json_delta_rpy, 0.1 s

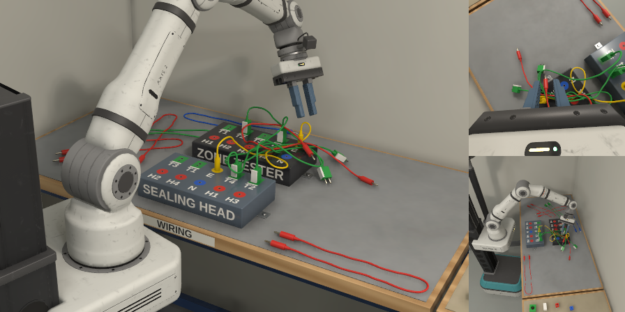R 632 -8 155, -14 -48 -87, -96 26 2, 24. Base. Camera -632 -1001 805, 65 63 -43, 70 -71 2

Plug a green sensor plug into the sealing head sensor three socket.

{"arm": {"position": {"x": 0.8, "y": -0.1, "z": -9.2}}}
